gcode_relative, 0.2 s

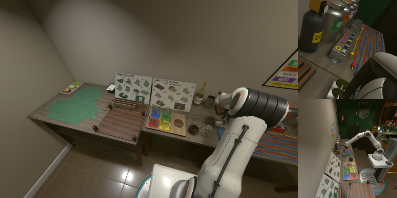R 668 -348 107, 17 -4 -98, -2 -100 4, 4, tips 21 48 177, 22 85 178, 9 62 106, -14 57 93, -31 55 84. Base. Camera 22 175 817, 70 17 -69, 24 -97 0

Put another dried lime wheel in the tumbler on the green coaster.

G91 G1 X5.0 Y-11.8 Z-18.6 A-0.1 B0.2 C-0.3 S4.5
